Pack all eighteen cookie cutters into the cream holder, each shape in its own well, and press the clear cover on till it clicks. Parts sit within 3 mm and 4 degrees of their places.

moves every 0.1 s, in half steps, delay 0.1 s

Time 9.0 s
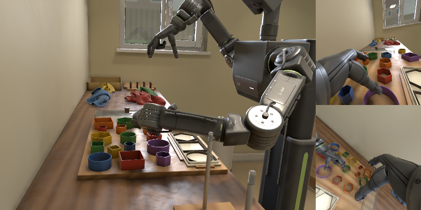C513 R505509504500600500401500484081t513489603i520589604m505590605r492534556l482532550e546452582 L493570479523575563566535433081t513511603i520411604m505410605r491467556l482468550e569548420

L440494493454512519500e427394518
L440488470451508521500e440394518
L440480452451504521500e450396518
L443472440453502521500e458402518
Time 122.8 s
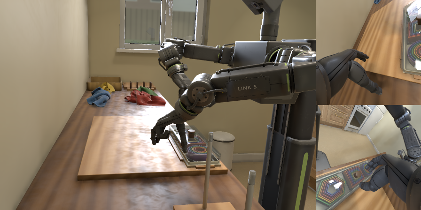C513 R527551490500600497561497421039t513513604i520564606m505564605r492534555l482533548e519503580 L511569431500600499581500441081t513511603i520411604m505411605r492467556l482467550e598508395

R482488539
hold
hold
hold
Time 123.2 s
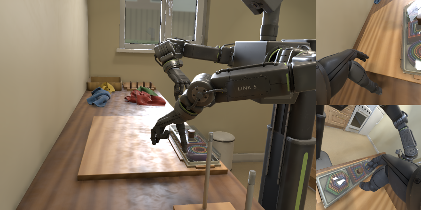C513 R524548496501600497561497421039t513513604i520564606m505564605r492534555l482533550e520503587 L511569431500600499581500441081t513511603i520411604m505411605r492467556l482467550e598508395

R501500504
hold
hold
hold
hold
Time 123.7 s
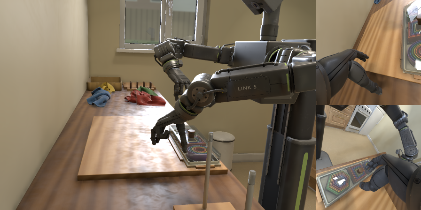C513 R524548496501600497561497421039t513513604i520564606m505564605r492534555l482533550e520503587 L511569431500600499581500441081t513511603i520411604m505411605r492467556l482467550e598508395

hold
hold
hold
hold
